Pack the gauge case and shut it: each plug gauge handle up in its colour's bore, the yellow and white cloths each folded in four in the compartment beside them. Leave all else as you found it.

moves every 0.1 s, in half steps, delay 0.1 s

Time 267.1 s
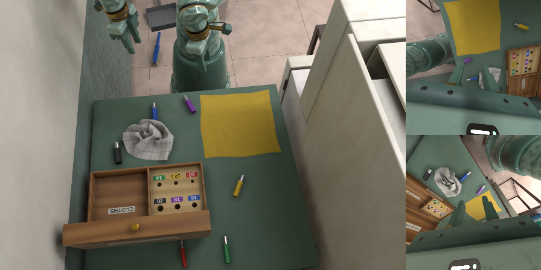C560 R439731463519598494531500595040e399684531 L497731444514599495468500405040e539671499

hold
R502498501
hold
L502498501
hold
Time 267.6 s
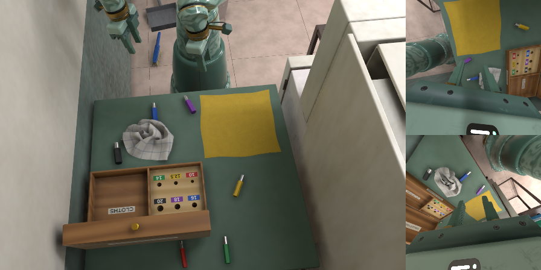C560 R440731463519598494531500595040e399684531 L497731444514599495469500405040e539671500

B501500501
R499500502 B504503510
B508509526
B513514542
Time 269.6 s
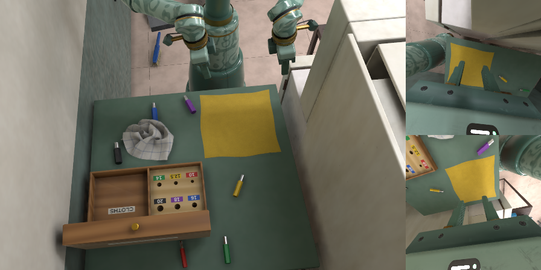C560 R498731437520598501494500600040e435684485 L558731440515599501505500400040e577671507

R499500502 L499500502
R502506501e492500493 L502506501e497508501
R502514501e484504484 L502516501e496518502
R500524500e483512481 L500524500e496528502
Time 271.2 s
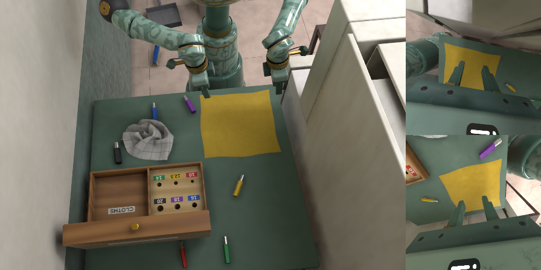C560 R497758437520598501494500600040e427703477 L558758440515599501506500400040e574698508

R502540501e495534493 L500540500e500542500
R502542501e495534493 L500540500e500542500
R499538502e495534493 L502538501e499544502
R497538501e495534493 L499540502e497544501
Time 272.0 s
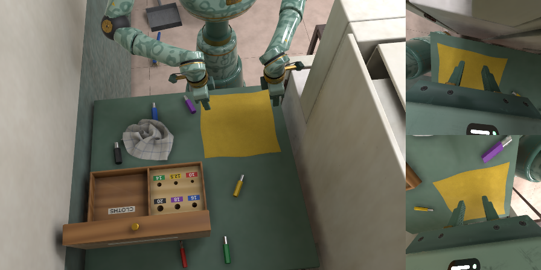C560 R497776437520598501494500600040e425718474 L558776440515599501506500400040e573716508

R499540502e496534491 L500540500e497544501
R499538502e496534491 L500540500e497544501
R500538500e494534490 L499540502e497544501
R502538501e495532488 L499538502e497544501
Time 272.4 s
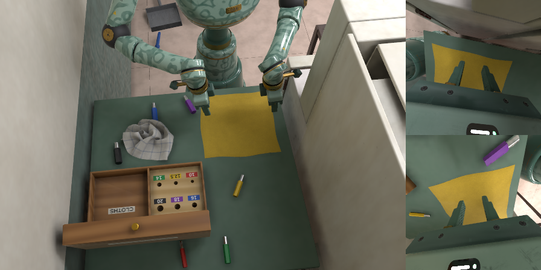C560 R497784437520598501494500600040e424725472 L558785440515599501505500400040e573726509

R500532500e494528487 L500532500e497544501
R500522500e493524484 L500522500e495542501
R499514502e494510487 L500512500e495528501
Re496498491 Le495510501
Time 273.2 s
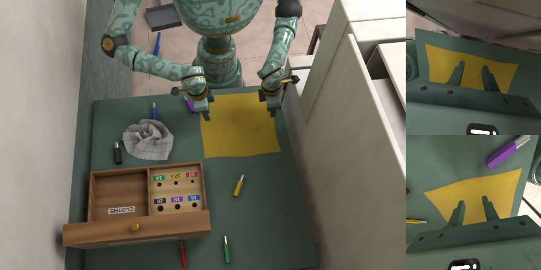C560 R497792437520598501495500600040e422731468 L558792440515599501506500400040e572737509

R500504500 L500504500
R500516500 L500514500
R501530498 L501528498
R500548496 L502544497
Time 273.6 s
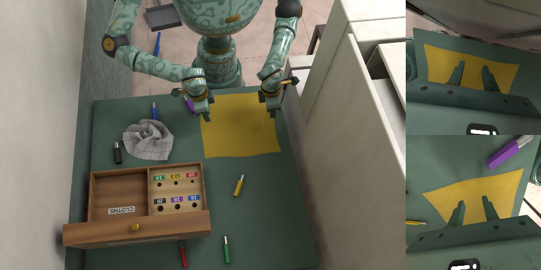C560 R497794437520598501494500600040e423731468 L558794440515599501506500400040e572737509

R500558496 L500552496
R501550498 L500546496
R500536500 L501534498
R500522500 L500520500
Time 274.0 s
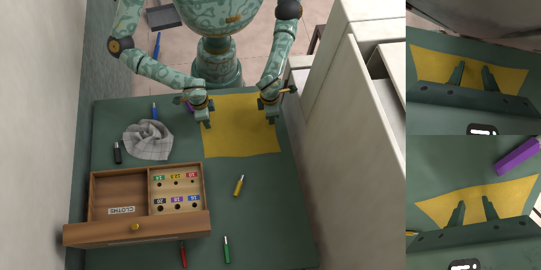C560 R497805436520598501494500600040e426735470 L558805439515599501506501400040e571735507

R500512500 L500510500
hold
hold
hold
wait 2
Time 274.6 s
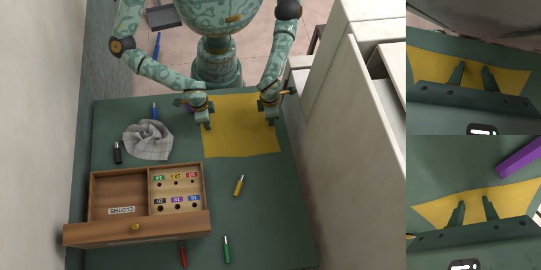C560 R497808436520598501494500600040e427736471 L558806439515599500505500400040e571734506

R499500497
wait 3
R500504500
R500506500
R500506500
hold
hold
R499506502500500500490 L499504502502500501490
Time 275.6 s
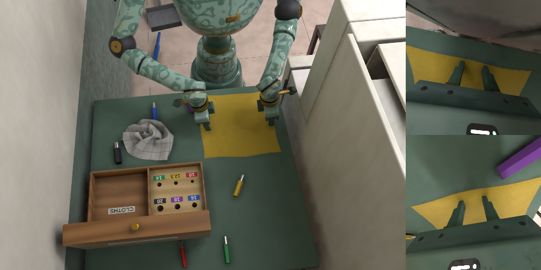C560 R497808435520598501494500600040e427736471 L558806439515599500505500400040e571734506

R499506502500500500490 L499504502502500501490
R500506500500500500490 L501504503500500500490
R500506500500500500490 L501504503500500500490
R499506502500500500490 L502504501503500499490
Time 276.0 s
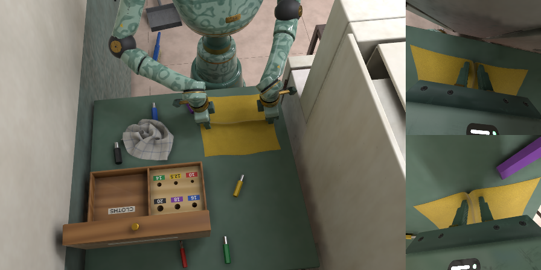C560 R497808435520598501494500600026e427736471 L558806439515599500505499400020e571734506

R499506502500500500490 L502504501503500499490
R499506502502500501492 L501504503500500500492
R500506500501500503495 L501504503500500500495
hold
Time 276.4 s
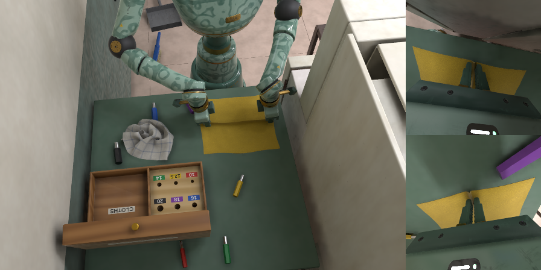C560 R497808436520598501495500600006e427736471 L558806439515599500505500400006e571734506

R499506502500500500500
hold
hold
hold
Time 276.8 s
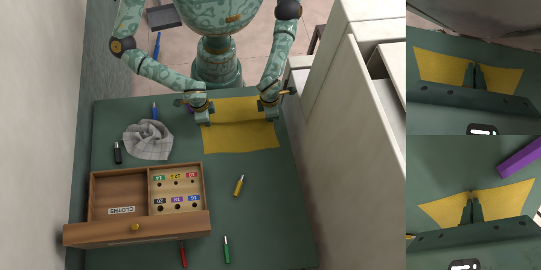C560 R497808435520598501495500600003e427736471 L558806439515599500505500400003e570734506

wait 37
R499498502 L501496503
R499484502 L502482501
R500456500 L500454500
R500422500 L499422502
R499400502 L501400503
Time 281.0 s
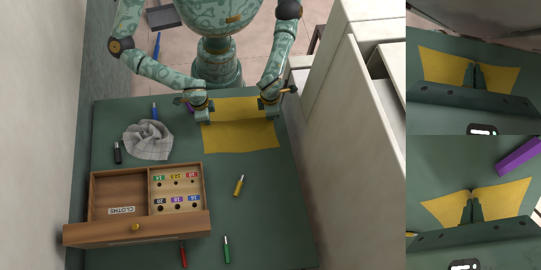C560 R497803435520598501495500600003e426734470 L558801439515599501505500400003e571735507

R497390501 L500392500
R498390499 L500392500
R500394500 L500394500e468490488
R499412502 L500412500e472486484
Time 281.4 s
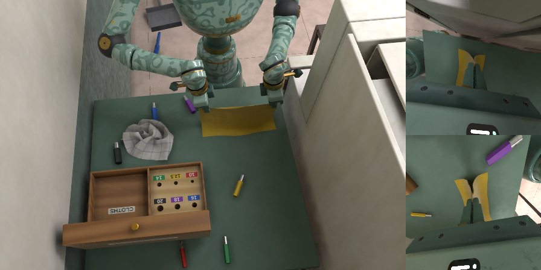C560 R497781435520598501495500600003e421726464 L558779439514599500505499400003e569736508

R499440502500498500500 L500438500e483488486
R500466500 L502466501e493492489
L503486499
R500496500
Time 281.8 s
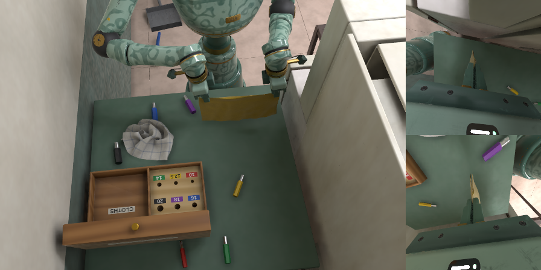C560 R497767436520598501494500600003e419720459 L558765439515599500505499400003e565734506

hold
hold
hold
hold
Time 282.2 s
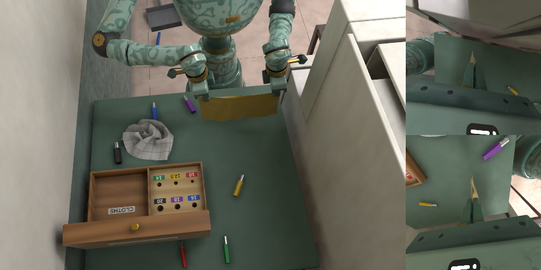C560 R497766435520598501494500600003e419720459 L558765439515599501506500400003e565734506

hold
hold
hold
hold
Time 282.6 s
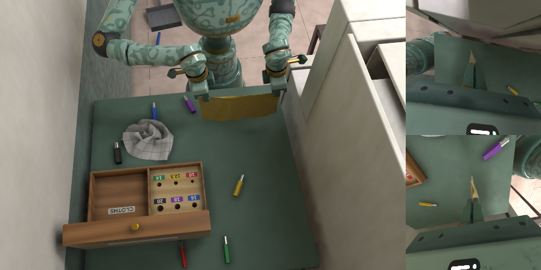C560 R497766435520598501494500600003e419720459 L558765439515599501506500400003e565734506

R501506491 L501508491
R500514484 L501520482
R503528488 L502534485
R502540501e506524517 L502546497
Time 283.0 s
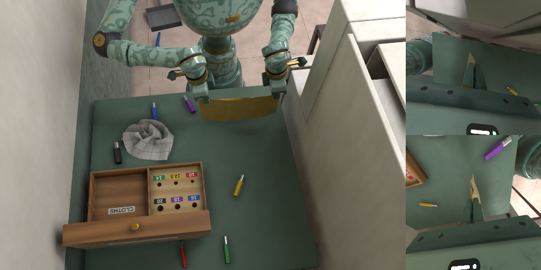C560 R497768434520598501494500600003e420721459 L558767437515599501506500400003e568733504

R498548527e497528529 L500552523
R495550548e490526533 L497554549
R496552560 L496554562
R496552562500502500500 L496554562
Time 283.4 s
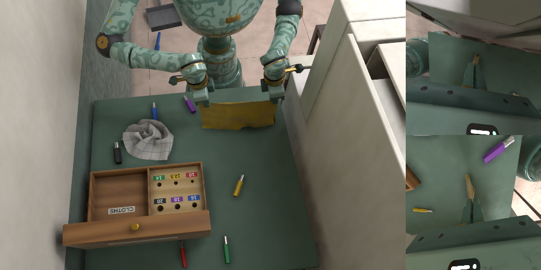C560 R497778438520598501494500600003e420726464 L558777441515599501505500400003e572736509

R496552562 L496554562
R497552561 L496554562
R497552561 L496552562
R497552561 L499552562
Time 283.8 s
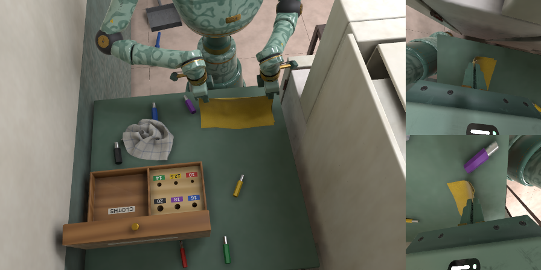C560 R496790451520598501495500600003e417731472 L557789455515599500506500400003e575745522

R497550558 L498552559
R495544553 L496548555
R498532540 L497534542
R499520525500500500523 L499520525500500500523
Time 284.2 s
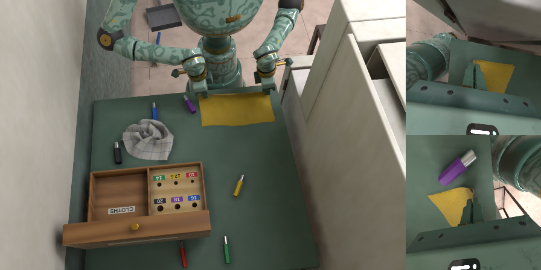C560 R496800464520598501494500600003e416735480 L556800467515599500505500400003e579749533

R498510511 L500510512
R498504503
hold
R500496500 L500498500
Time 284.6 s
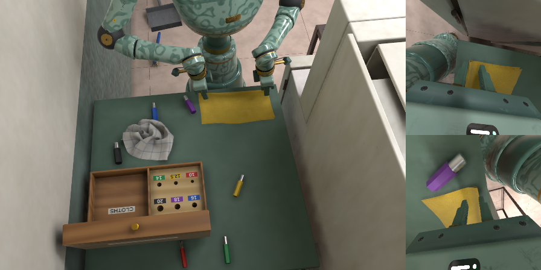C560 R496803467520598501494500600026e416736482 L556803471515599500505500400026e580750536

R499486497
R500476496 L500496500e506498494
R500482496 Le526490483
L500498500e546480471
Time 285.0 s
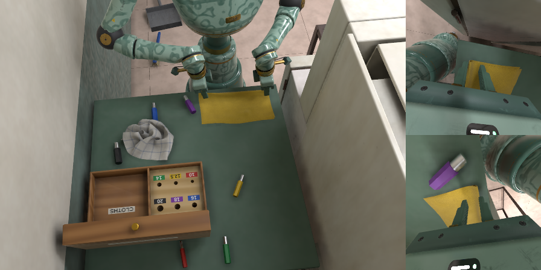C560 R495801467520598501494500600026e416735481 L556803471515599500505500400026e580750536

R502498501 L501498498e555474465
Le554470462
Le552466458
R500498500500500500540 Le546462457
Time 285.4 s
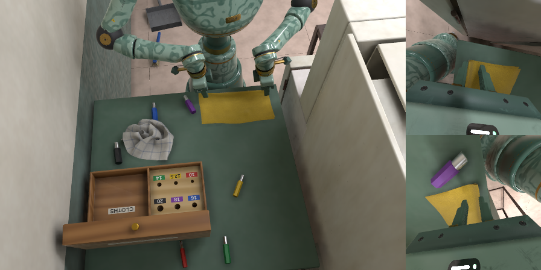C560 R496800467520598501494500600026e416735481 L556803471515599500505499400026e591744529

R502482497500498500540 L502496501e532468468
R504456489497494501540 L502492501e516484484
R508452486496486502500 L500488500
R516468488498476503500 L500484500
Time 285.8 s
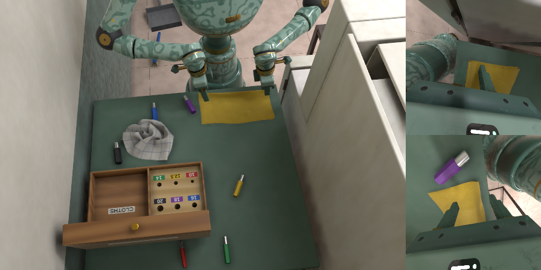C560 R496795466520598501493501600070e415734479 L556802471515599500505500400026e598738522

R521484491498468503500 L498480499
R524496491498466503500 L500478500
R524500491496464502500 L500474500
R524500491495464504500 L500470500
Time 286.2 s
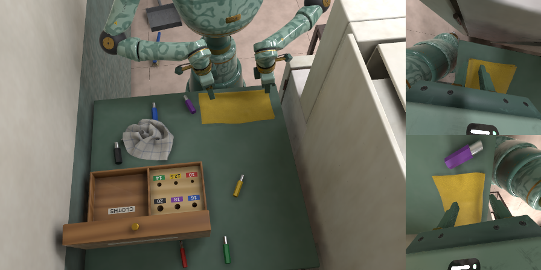C560 R500791463517598503471502596070e420734474 L556798471515599501505500400026e599738522

R524500491495464504500e533508487 L502468501
R524500491495464504500 L503466502502500501500
R524500491495464504500 L503466502501500503500e518484492
R524500491496464502500 L503466502500498504500e522482490
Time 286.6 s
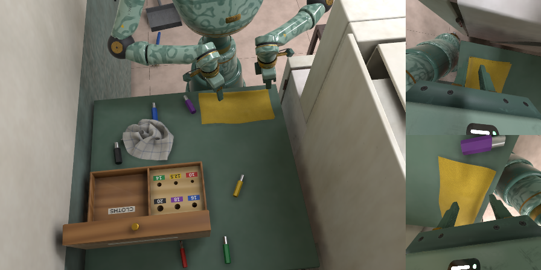C560 R505791461513599504446504584070e428735470 L557791471514599501505500400026e601736521

R524500491496464502500 L502466504500498504500
R522500490495464504500 L504466505500498504500
R524500491495464504500 L506466506501498505500
R524500491495464504500 L508466507500498507500
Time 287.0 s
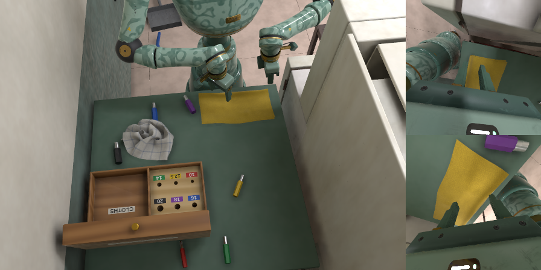C560 R510792459509599504425504566070e435736466 L557784472511599500506499400026e606733520

R524500491496464502500 L506468506500498507500
R525500489496464502500 L506470506500498507500
R522500490495464504500 L506472506500500507500
R524500491495464504500 L506474506501500505500
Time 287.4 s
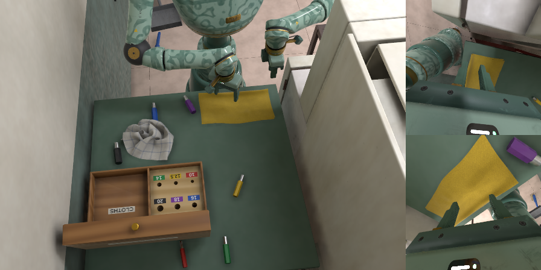C560 R516792456506600504410504543070e442735463 L559777473506600500508500400026e611729520

R525500489496464502500 L507478504500498504500
R524500491496464502500 L505480503500498504500
R522500490495464504500 L503484502
R522500490495466504500 L501488503501500503500
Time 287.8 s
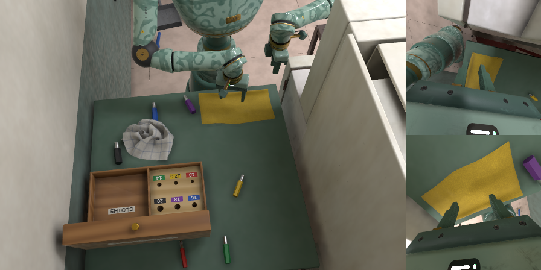C560 R521792454502600502401502517070e449734460 L560772474502600500508500400026e614727521

R518500492496474502500 L501492503
R512498495497484501500 L501494503
R505498499498492499500
hold
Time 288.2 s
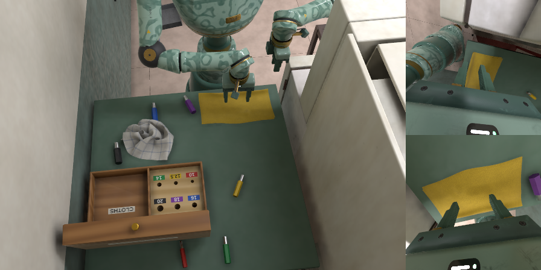C560 R525793452500600500400500496070e454733459 L561770474501600501508501400026e615726520

R499500502500500500500
hold
hold
hold
R500512504
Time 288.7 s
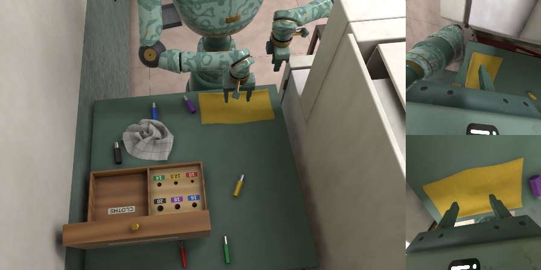C560 R525793452500600500400500495070e454733459 L561770474501600501508501400026e615726520

R500528507
R500546512
R500558516500498500500
R501554514
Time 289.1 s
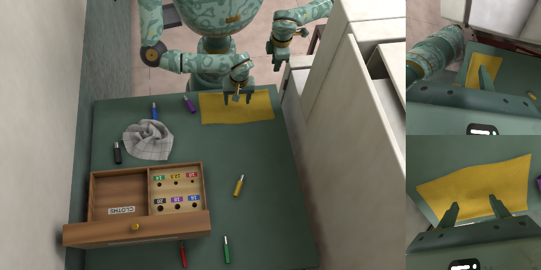C560 R525800454500600500400500495070e455735461 L561770474501600501508501400026e615726520

R501540510e506516522
R500526504
R499514502
hold
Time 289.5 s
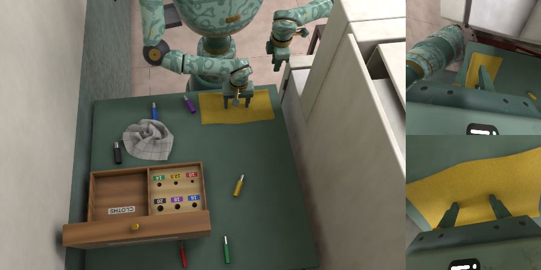C560 R525808456500600500400500494070e456738465 L561770474501600501508501400026e615726520

hold
hold
R499506502
R499508502500500500490
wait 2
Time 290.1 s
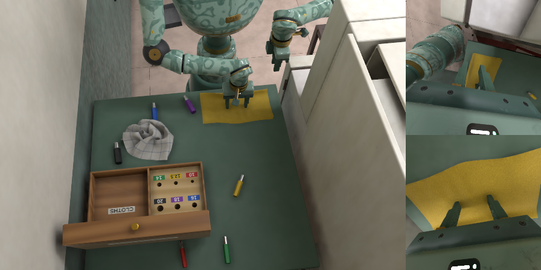C560 R525808456500600499400500494061e456738465 L561770474501600501508501400026e615726520

hold
R497508501500500500490
hold
R497508501500500500497
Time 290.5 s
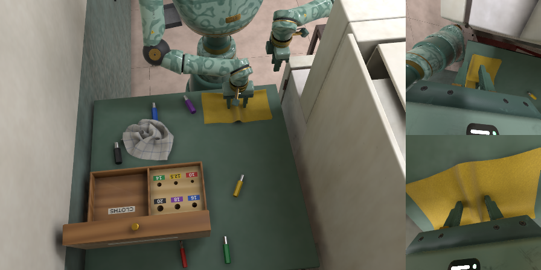C560 R525808456500600499400500494051e456738465 L561770474501600501508501400026e615726520

hold
R497508501500500500490
R498508499500500500490
R497508501500500500492
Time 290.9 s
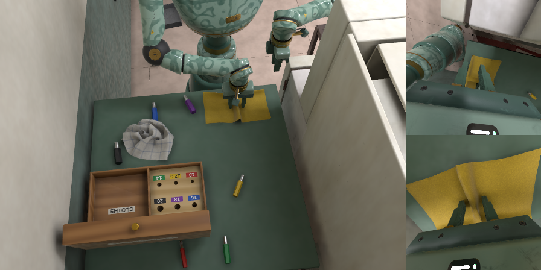C560 R525808456500600499400500494038e456739465 L561770474501600501508501400026e615726520

hold
R497508501502502501490
R497508501502502501490
R497508501500500500490
